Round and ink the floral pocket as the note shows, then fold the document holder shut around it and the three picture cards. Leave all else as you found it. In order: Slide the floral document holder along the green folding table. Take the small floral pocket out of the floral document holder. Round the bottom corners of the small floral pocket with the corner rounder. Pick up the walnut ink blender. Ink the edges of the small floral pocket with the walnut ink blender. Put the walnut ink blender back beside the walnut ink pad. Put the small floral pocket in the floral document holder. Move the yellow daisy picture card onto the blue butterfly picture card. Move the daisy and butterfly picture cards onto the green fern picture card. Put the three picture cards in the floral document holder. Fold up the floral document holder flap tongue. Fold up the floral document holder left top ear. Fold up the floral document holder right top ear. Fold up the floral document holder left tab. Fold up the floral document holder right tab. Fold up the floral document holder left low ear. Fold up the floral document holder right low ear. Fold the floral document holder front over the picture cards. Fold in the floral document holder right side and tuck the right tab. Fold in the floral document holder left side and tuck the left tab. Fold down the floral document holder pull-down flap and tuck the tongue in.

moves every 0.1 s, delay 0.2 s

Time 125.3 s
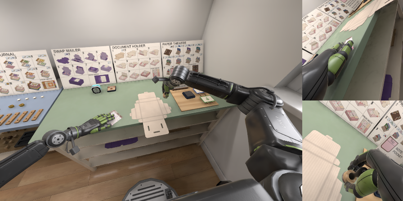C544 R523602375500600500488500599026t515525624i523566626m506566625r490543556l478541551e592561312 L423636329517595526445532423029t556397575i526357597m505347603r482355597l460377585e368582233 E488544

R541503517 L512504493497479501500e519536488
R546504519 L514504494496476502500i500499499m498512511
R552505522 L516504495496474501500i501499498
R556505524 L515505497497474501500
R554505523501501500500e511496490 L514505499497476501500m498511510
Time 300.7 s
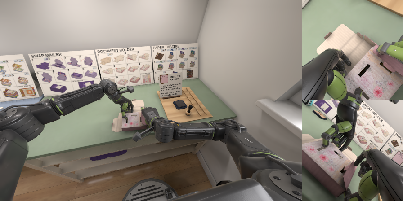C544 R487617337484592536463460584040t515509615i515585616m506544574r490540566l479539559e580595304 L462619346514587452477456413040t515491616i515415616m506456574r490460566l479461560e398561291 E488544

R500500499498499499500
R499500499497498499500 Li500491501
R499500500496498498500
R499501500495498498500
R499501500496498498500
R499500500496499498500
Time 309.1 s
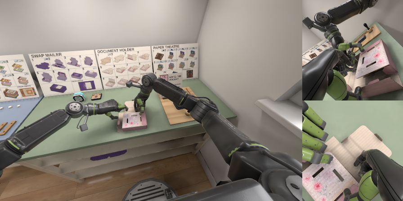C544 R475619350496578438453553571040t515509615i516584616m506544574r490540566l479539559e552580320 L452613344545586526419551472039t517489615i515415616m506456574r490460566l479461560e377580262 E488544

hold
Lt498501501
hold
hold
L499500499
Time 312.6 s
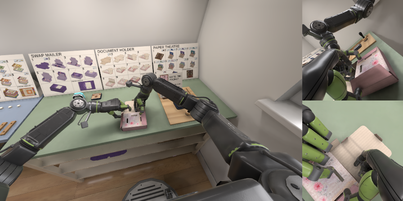C544 R475619350496579438453553571040t515509615i515584617m506544574r490540566l479539559e552580320 L458611343550584520417553482040t516490615i515415616m506456574r490460566l479461560e383588264 E488544

Le516523497
Le518522498
L497499499500493499500e510519489
L490498497499481498500
L485496495498472498500
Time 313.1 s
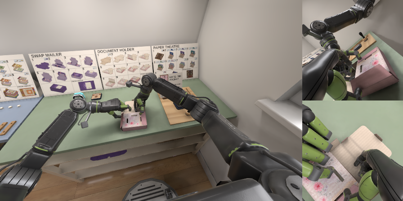C544 R475619349496578438453553570040t515509615i515584616m506544574r490540566l479539559e552580320 L457611343549584522418553479040t516490615i515415616m506456574r490460566l479461560e391600261 E488544

L484495495498469497500t499500499
L485495495499470497500t499500500
L488496494499471497500e492504471
L492497493499472497500e510520474
L494499493499473498500e528535477
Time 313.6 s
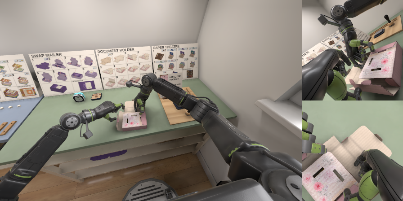C544 R475619350496579438453553571040t515509615i515585616m506544574r490540566l479539559e552580321 L449610342535583542443555439040t515490615i515415616m506456574r490460566l479461560e382601244 E488544

L496502493499472499500
L498504491499470500500
L499505490498468501500
Ri498513500 L499506490498468501500
L500507490498469501500e567525491
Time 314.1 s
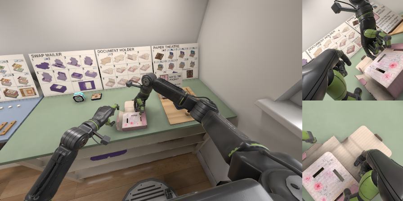C544 R475619350496579438453553571040t515509615i515585616m506544574r490540566l479539559e552580321 L446610338512583554483555418040t515490615i515415616m506456574r490460566l479461560e405621233 E488544

L501508490497469501500e551514498
Ri499513500 L503508491498472501500e530506504
L505513494498482501500e511502504
Ri499512500 L505516497498491500500e500500502
L503511499e498500501
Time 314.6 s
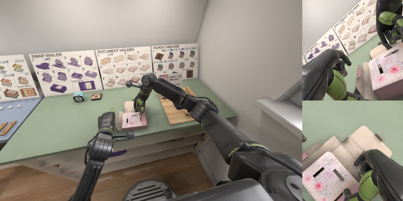C544 R475619350496578438453553570040t515509615i515585616m506544574r490540566l479539559e551581321 L445615333485584552524554419040t514490615i515415616m506456574r490460566l479461560e426628231 E488544

Lt501501500
hold
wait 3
Ri499512501 L499500501
hold
L499500500
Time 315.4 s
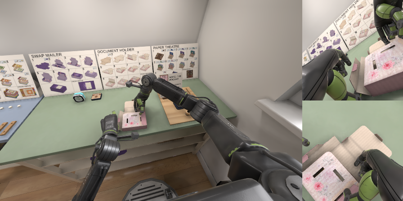C544 R475619350496579438453553570040t515509615i515585616m506544574r490540566l479539559e552580321 L446618332484585550526553419040t515491615i515415616m506456574r490460566l479461560e425628232 E488544

Ri499511501
hold
hold
L503499501500504500500
L508497501501510500500
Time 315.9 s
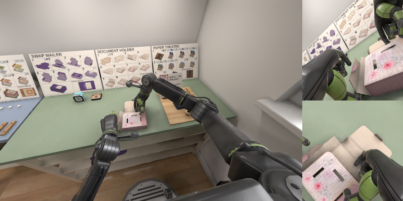C544 R475619350496579438453553571040t515509615i515585616m506544574r490540566l479539559e552580321 L446618333484585550526553419040t515491615i515415616m506456574r490460566l479461560e425628231 E488544

Ri499511501 L509495501500514500500
L508495501499516500500
L508495502497516499500
L508496502495515499500
Ri500511500 L508497503494513500500t501499500
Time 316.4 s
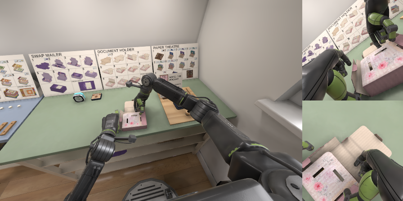C544 R475619350496579438453553571040t515509615i515584617m506544574r490540566l479539559e552580321 L450617333494585552508552415041t515491615i515415616m506456574r490460566l479461560e415625233 E488544

L507498502494510500500
L506499501494508500500
L505499501495506500500
L503499501497503500500
hold
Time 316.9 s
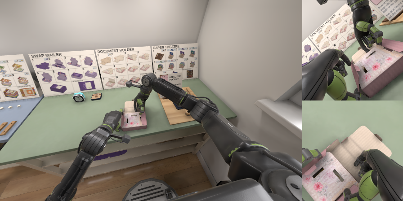C544 R475619350496579438453553571040t515509615i515584616m506544574r490540566l479539559e552580320 L454616334503591542491542410040t514491616i515415616m506456574r490460566l479461560e409621240 E488544

hold
Ri499511501 L502499500498501500500t502500500
L503499500496503500500
hold
Lt502500499
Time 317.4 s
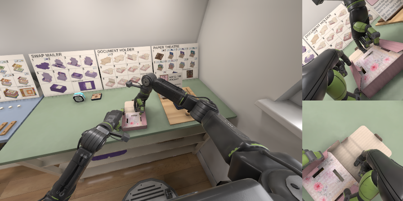C544 R475619350496579438453553571040t515509615i515584616m506544574r490540566l479539559e552580320 L455616334505592539488539409040t514491616i515415616m506456574r490460566l479461560e408621243 E488544

L501500500
hold
hold
hold
L501499500499500500500t503499500
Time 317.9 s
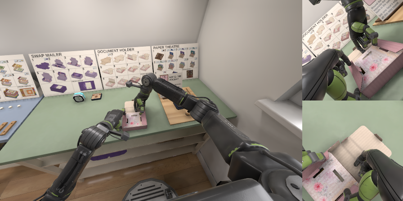C544 R475619350496579438453553571040t515509615i515584616m506544574r490540566l479539559e552580320 L455616334505593537486538408040t514491615i515415616m506456574r490460566l479461560e408620243 E488544

L501500500498501500500
L501500500497501500500
L501500501496501501500t503499501
L501500501496501501500t503500501
L502501501496501501500
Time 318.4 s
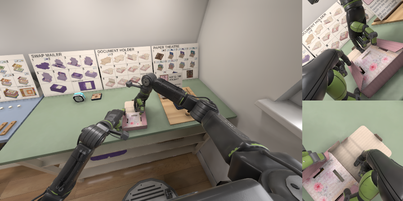C544 R475619350496579438453553571040t515509615i515584616m506544574r490540566l479539559e552580320 L455617334505594534485535407040t515490615i515415616m506456574r490460566l479461560e408620246 E488544

L501501501496501500500
L501501500496500500500i501501500
hold
L501500500499500500500
hold
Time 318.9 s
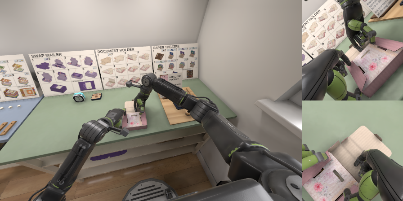C544 R475619350496579438453553571040t515509615i515584616m506544574r490540566l479539559e552580320 L455617334505596528483528405040t515491616i515415616m506456574r490460566l479461560e408619249 E488544

hold
L501500500499500500500t502499499
hold
L501500500499500500500
Lt502500500i499500500
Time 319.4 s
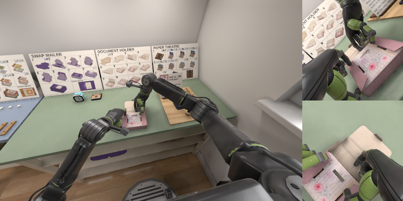C544 R475619350496579438453553571040t515509615i515584616m506544574r490540566l479539559e552580320 L455617334505596526483526405040t515490615i515416616m506456574r490460566l479461560e408618250 E488544

hold
hold
L501500500499499500500
Ri498512501
L501500500499500501500
